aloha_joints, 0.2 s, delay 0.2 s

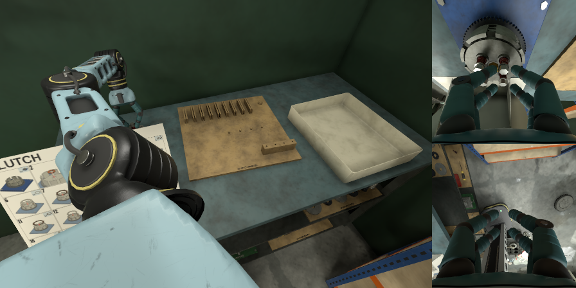R joints 95 64 -84 113 -84 98 -23, 434 -258 273, 0 0 -100, -30 -96 0, 15, tips 19 -16 131, 19 15 131, -19 16 131, -19 -16 131. L joints 116 106 -127 40 -80 99 -77, 114 703 121, -8 -38 -92, 98 -21 0, 21, tips 19 19 131, 19 -18 131, -19 -19 131, -19 19 131. Torso joints 742. Base. Head 58 49. Camera 93 68 640, 34 56 -75, 85 -52 0
[2.017, 1.857, -2.208, 0.699, -1.396, 1.727, -1.341, 0.19, 0.019, 0.019, 0.131, 0.019, -0.018, 0.131, -0.019, -0.019, 0.131, -0.019, 0.019, 0.131, 1.658, 1.115, -1.470, 1.971, -1.469, 1.718, -0.405, 0.13, 0.019, -0.016, 0.131, 0.019, 0.015, 0.131, -0.019, 0.016, 0.131, -0.019, -0.016, 0.131, 0.742, 0.000, 0.000, 0.000, 1.020, 0.850]

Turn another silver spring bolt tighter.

[1.974, 2.138, -1.946, 0.961, -1.348, 1.547, -0.333, 0.19, 0.019, 0.019, 0.131, 0.019, -0.018, 0.131, -0.019, -0.018, 0.131, -0.019, 0.019, 0.131, 1.656, 1.114, -1.472, 1.970, -1.471, 1.716, -0.405, 0.13, 0.019, -0.016, 0.130, 0.019, 0.015, 0.131, -0.019, 0.016, 0.131, -0.019, -0.015, 0.130, 0.743, 0.000, 0.000, 0.000, 1.019, 0.850]
